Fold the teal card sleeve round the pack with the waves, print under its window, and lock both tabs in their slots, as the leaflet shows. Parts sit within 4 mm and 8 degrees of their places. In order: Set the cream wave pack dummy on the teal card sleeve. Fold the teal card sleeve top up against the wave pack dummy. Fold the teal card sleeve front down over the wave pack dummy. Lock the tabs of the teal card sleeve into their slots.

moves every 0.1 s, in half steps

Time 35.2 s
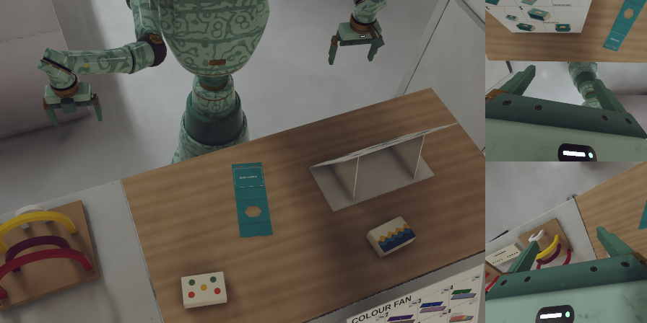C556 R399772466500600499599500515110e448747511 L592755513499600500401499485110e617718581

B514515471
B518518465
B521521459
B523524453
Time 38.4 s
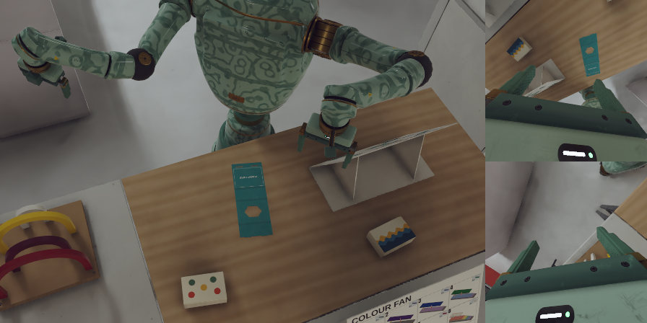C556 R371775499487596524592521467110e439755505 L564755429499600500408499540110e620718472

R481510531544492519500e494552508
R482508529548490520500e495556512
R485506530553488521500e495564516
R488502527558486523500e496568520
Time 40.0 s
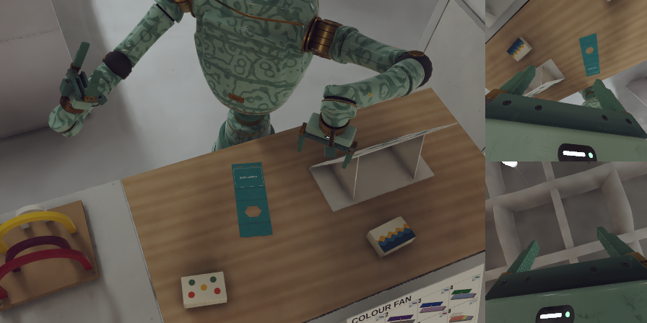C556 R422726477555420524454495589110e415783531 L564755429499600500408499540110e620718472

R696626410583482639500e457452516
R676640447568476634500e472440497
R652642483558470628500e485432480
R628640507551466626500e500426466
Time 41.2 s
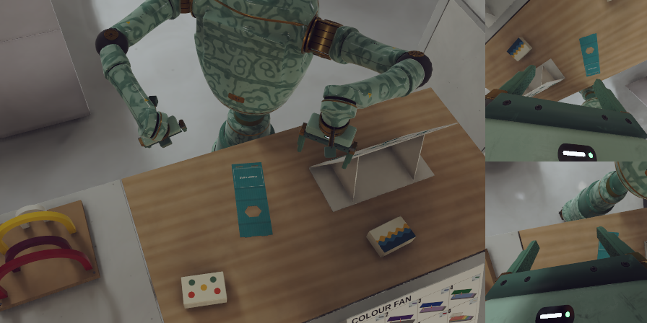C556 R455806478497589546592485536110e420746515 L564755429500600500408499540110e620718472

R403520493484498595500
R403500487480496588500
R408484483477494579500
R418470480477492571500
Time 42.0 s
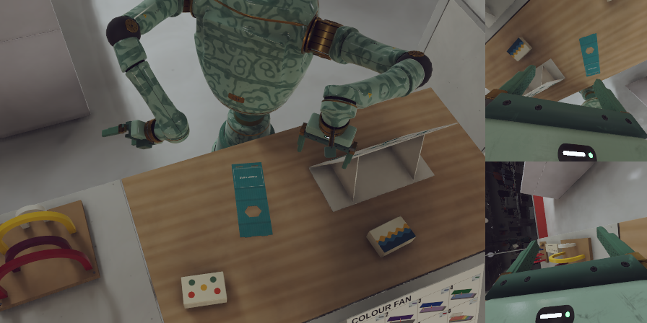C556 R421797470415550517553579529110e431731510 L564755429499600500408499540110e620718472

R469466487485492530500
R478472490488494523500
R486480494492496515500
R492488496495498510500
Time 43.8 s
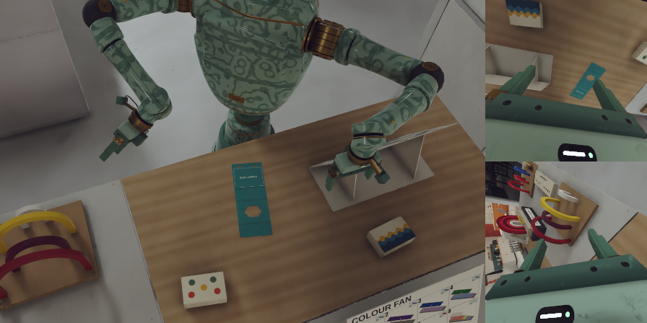C556 R418796452437566459517563575079e412728525 L589785427499600500408499461110e638737481

R518514465522426483500 L571584498499436498500
R519516469520426485492 L571584498499436498500
R521518472519426488500 L569584499500436500500
R521520474518424490492 L571586498498436501500
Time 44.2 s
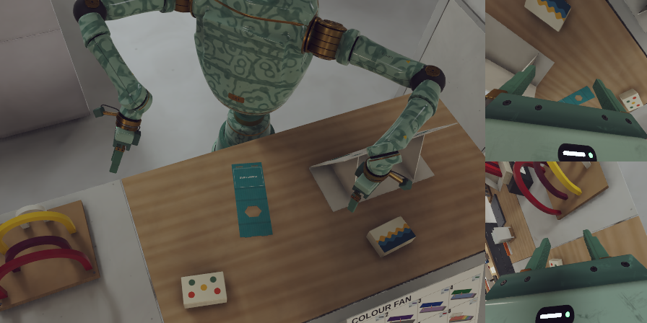C556 R422800445470579447480549585063e404733534 L604804426500600501437500422110e643745487

R525522479516424491500 L573586498497434499500
R529524484513426494492 L571584498499434498500
R531528492508424498500 L571584498500434500500
R533532498503426501492 L570582496497436499500
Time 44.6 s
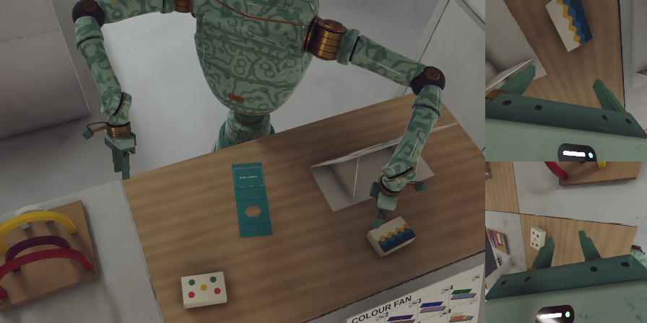C556 R428805441504586448438543566047e402739535 L619823425500600501482501402110e645750491

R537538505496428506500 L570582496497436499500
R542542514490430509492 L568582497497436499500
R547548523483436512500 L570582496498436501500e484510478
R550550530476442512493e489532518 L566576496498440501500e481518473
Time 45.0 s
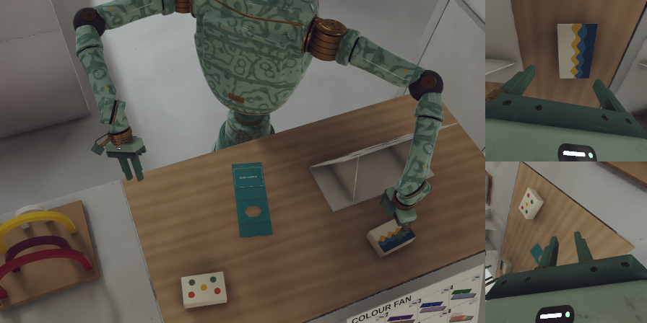C556 R437815444524583450412540524031e400747536 L635841425500600501530501405110e643751488

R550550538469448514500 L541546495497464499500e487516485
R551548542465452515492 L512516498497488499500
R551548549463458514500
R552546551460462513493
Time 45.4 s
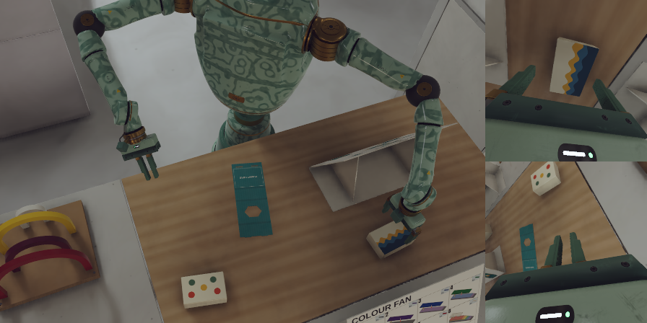C556 R448825452534574442406530482016e397754542 L640848424500600500546500411110e642753486

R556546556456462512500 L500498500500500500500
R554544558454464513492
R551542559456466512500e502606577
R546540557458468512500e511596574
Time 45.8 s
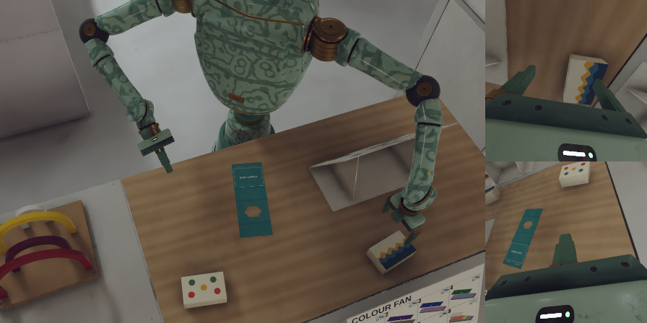C556 R460835464546557432414510450000e396773555 L640847424500600500546500411110e642753486

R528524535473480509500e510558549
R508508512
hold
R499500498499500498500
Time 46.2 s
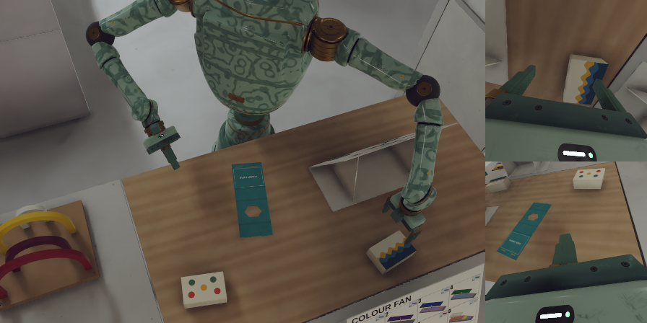C556 R463838469550550430418500442000e397781562 L640847424500600500546500411110e642753486

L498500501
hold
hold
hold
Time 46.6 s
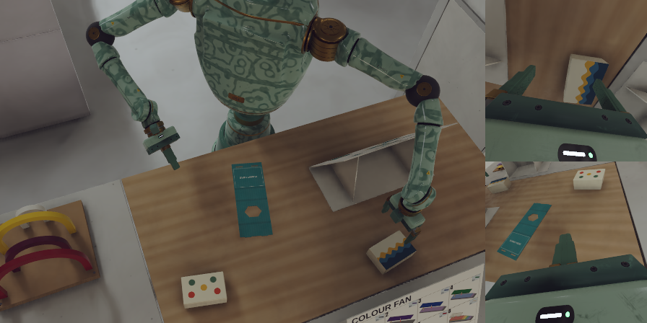C556 R463838469550550429418500442000e397781562 L639848424500600500546500411110e642753486

L495504466500496500500
L491512433500490500500
L488520424500490500500
L491530433500492500500
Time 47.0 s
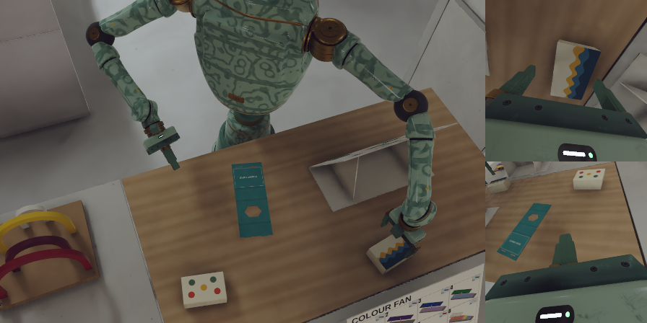C556 R463839468550550429418500442000e397781562 L638851411500600501551501414110e633757475

L493550460
L497564484
L501556496
L499540498497500499463
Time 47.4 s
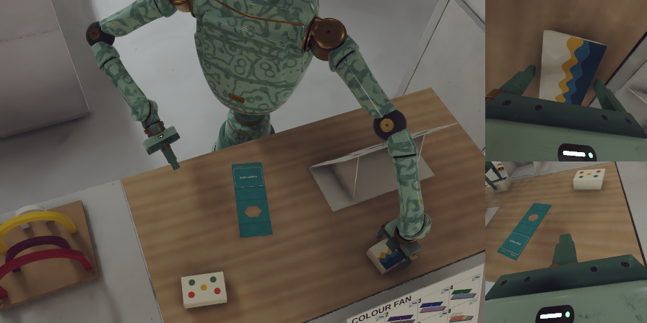C556 R463838469550550429418500442000e397781562 L637863408499600501552501414110e620770468

L500520500
hold
hold
hold
hold
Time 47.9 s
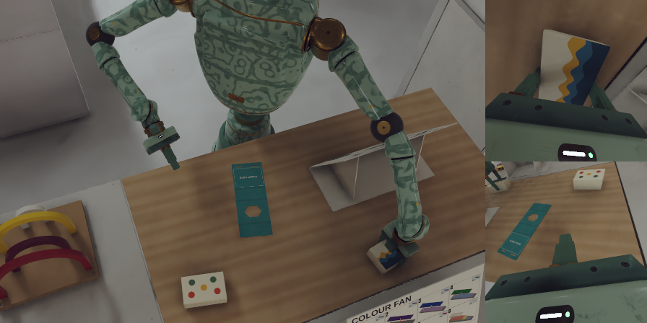C556 R463838469550550429418500442000e397781562 L637864408500600500552500415083e619772467

L496472499500504500500
L486448502500510500500
L461456504500528500500
L435480506500548500500
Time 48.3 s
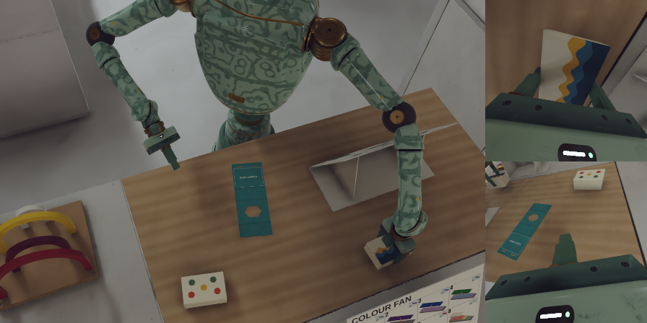C556 R463838469550550429418500442000e397781561 L631857408500600499538499408083e625763469

L420494507503556501500
L418498505503558501500
L418500505501560502500
L418500505500560500500
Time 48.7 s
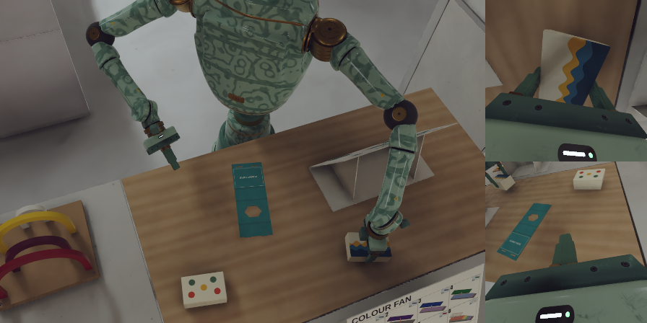C556 R463838469550550429418500442000e397781562 L614857410500600500495500400083e625760469

L416498506500560500500
L415498504501560502500
L418498505503560501500
L418500507502560499500
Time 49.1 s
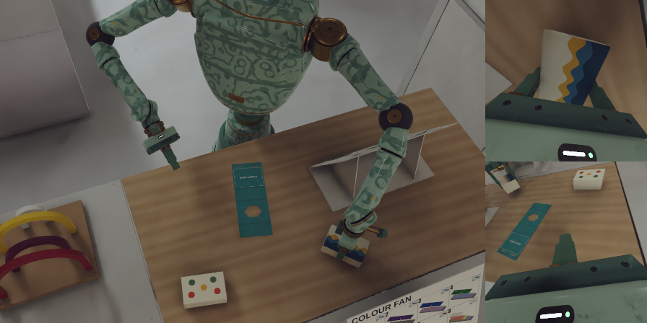C556 R463838469550550429418500442000e397781562 L595856411500600501451500413083e621760466

L418498505500560500500
L418498507500560500500
L420498513500560500500
L421500517501560502500
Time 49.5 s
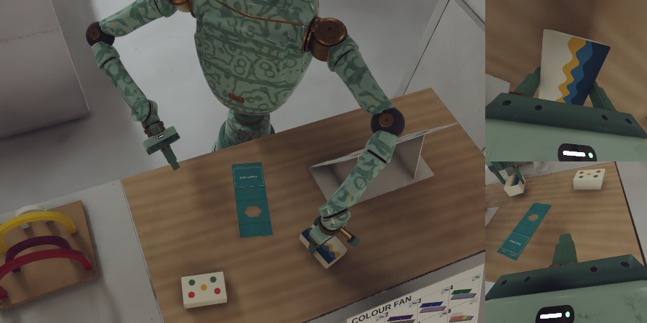C556 R463838469550550429418500442000e397781562 L578856413500600500418500443083e615762463

L423500523501560502500
L424500526500560500500
L426498530500560500500
L428498536500560500500
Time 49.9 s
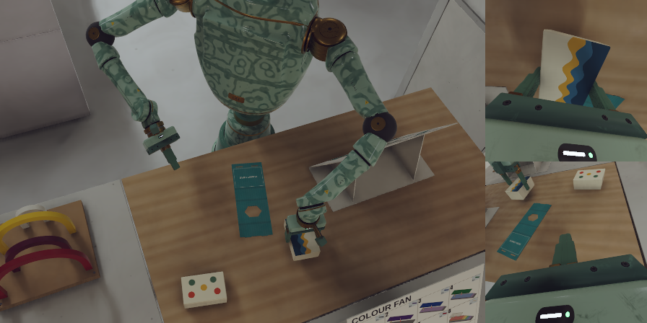C556 R463838469550550429418500442000e397781562 L562857419500600500401500485083e610763460

L429500542500558500500
L430500544502560499500
L431500545502560499500e467502488
L433500547501560502500e467500488
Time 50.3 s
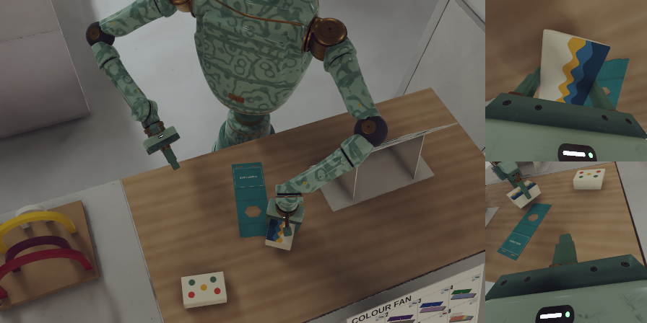C556 R463839469550550429418500442000e397781562 L547857429500600500405500530083e603764458

L434500549501560502500
L434500549500558500500
L431500547500560500500
L431498547502560499500
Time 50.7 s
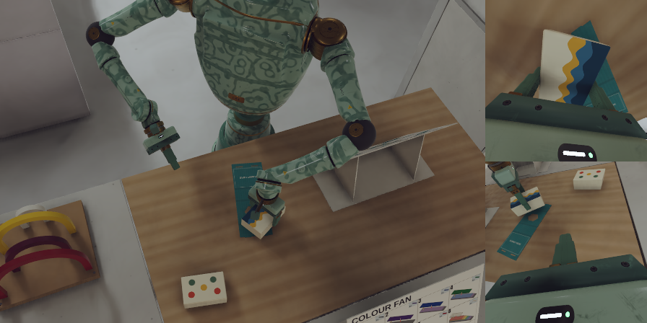C556 R463838469550550429418500442000e397781562 L532857439500600500428500569083e595765455

L431498547500560500500
L433500547500560500500
L432500549500560500500
L432500549500560500500
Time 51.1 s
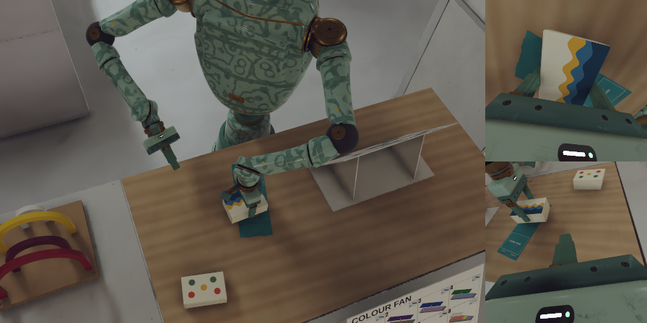C556 R463838469550550429418500442000e397781562 L518857450500600500465500594083e584768454

L433500547500558500500
L433500547500558500500
L436498544500556500500
L438496543500554500500
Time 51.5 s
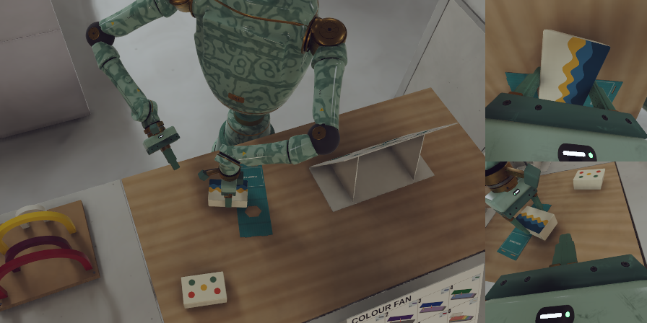C556 R463838469550550429418500442000e397781562 L504857460500600500508500600083e571771455

L443494539500550500500
L450492535500544500500
L469494522500528500500
hold
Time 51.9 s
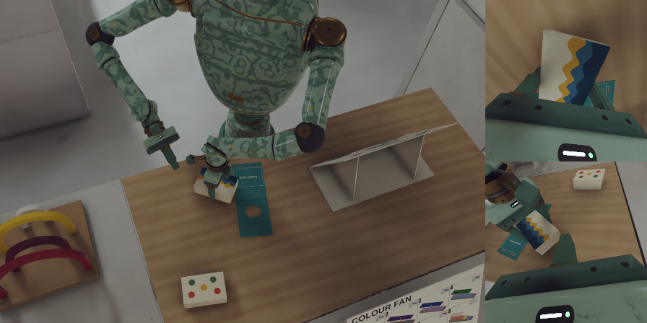C556 R463838469550550429418501442000e397781562 L495856466500600500534500594083e562772457

hold
hold
hold
B498497508
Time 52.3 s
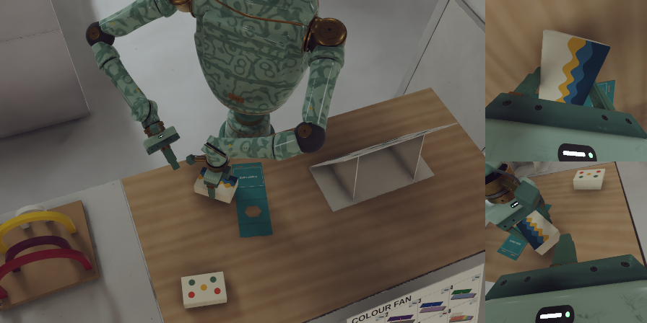C556 R463839469550550430419500442000e397781562 L495856466500600500534500594083e562772457

B495492522
B491487537
B488483550
B486479560
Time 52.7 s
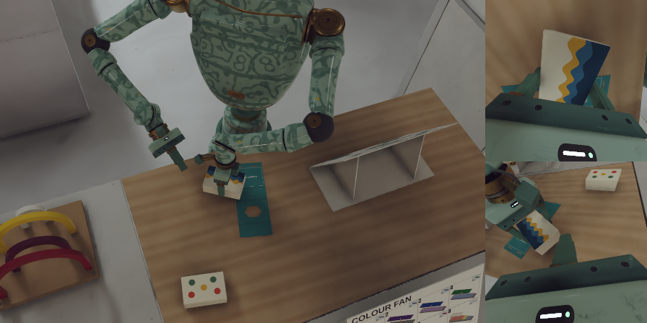C556 R471838468559550436426500432000e395781554 L503856469500600500522500598083e569772466

B484475569
B484474571
B484475570
B485477566
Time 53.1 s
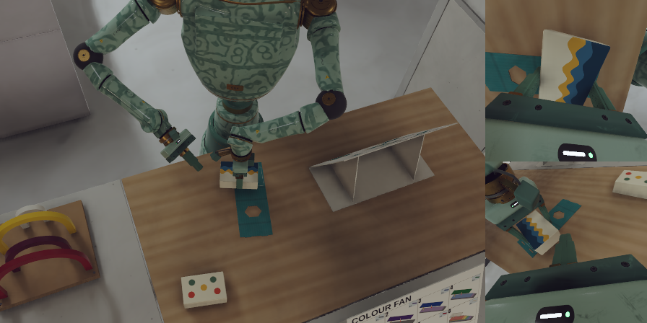C556 R484838469571550450442500419000e392781537 L516856477500600500501500600083e580772487

B487480558
B489484546
B492488532
B496494516
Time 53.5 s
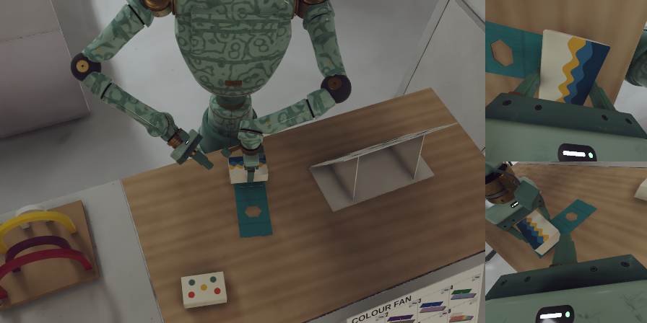C556 R492838471576550459452500412000e392781526 L522856482500600500489500599083e585772503

R500500500
hold
hold
hold
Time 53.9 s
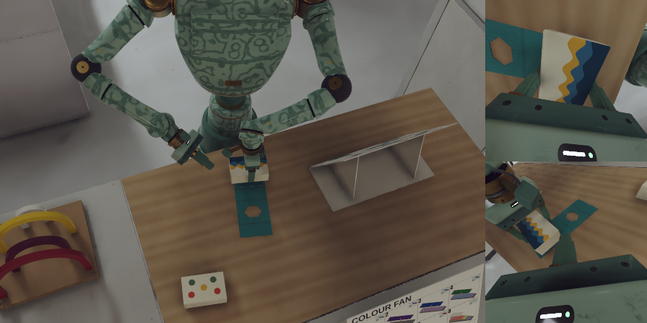C556 R492839471576550459452500412000e392781525 L522856482500600500489500599083e586772504

R503500495 L497512499
R506502487 L497524497
R505502490 L497518499
L500504500
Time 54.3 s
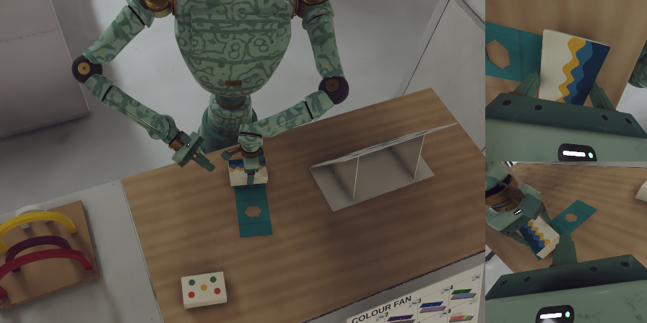C556 R493839469576550459452501412000e393781524 L522860482500600500489500599083e584774504

hold
hold
hold
hold
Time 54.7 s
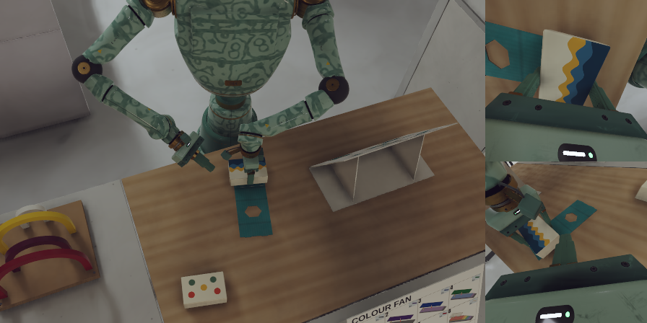C556 R493839469576550459452500412000e393781524 L522860482500600500489500599083e584774504

R500500500 L503512497
L505524496
L504524499500502500500
L500516500500502500521
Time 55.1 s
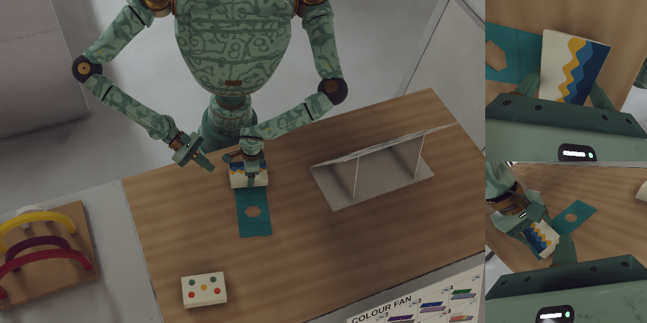C556 R493839469576550459452500412000e393781524 L522863481499600501490499599083e584776505

L501512502
hold
hold
hold
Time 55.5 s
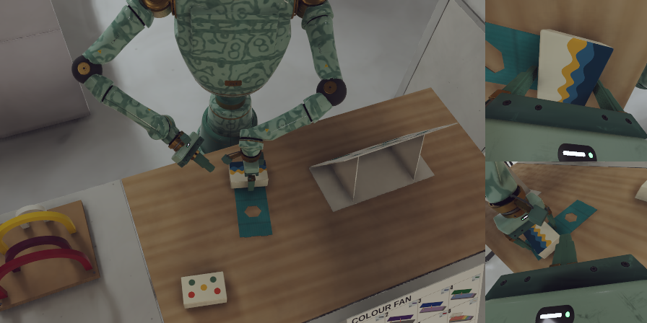C556 R493839469576550459452501412000e393781524 L522865481500600500489500599104e583777505

hold
L500500500
L500494500500500500504
L500462500
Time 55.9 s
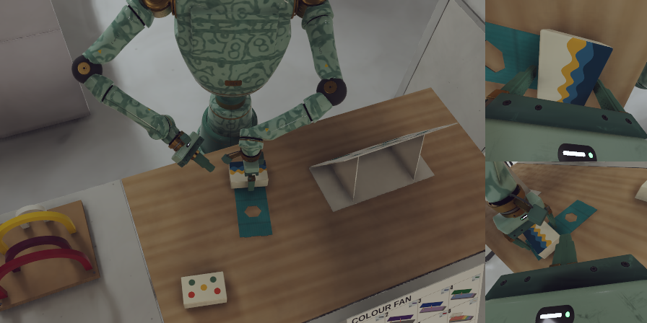C556 R493839469576550459452501412000e393781524 L522864481500600500489500599108e583777505

L501432496498504501496
L506436486500520500500
L511460475501536497492
L514478464502550499500
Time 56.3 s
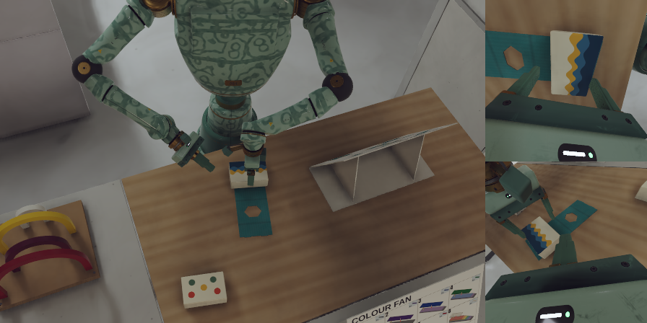C556 R493839469576550459452500412000e393781524 L524852477500600500509500600095e586770503

L516488457502558499493
L519494456500560500500
L519496454500562500492
L519500454499562498500
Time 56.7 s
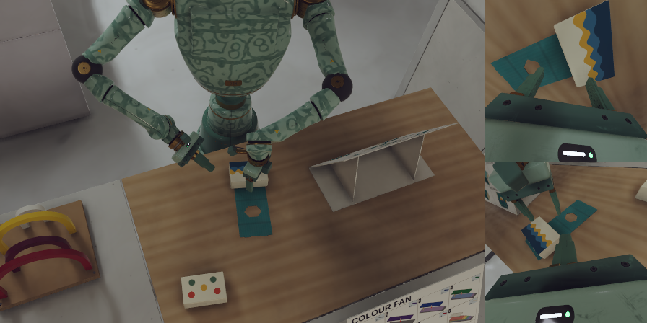C556 R493839469576550459452500412000e393781524 L528851467500600500551500586080e586771503

R503502497 L518504457499562498493
R512520479 L518512457500562500500
R523540459e541526476 L519518456500562500493
R529548447 L519522456500562500500
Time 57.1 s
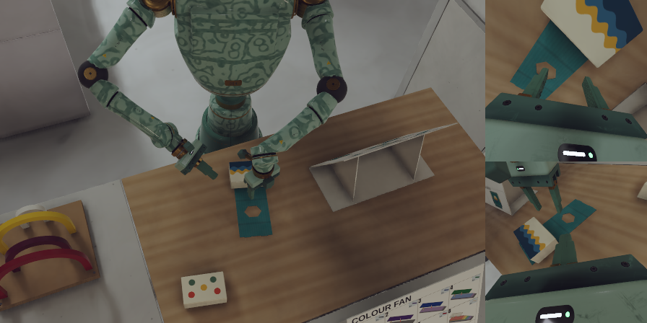C556 R496845463577550459453501412000e398783521 L531854458500600500584500554066e583774504

R531548446 L519526456500562500493
R529548447 L519528456499562498500
R525546452 L519528460499558498500
R515528470 L512516477498536501500
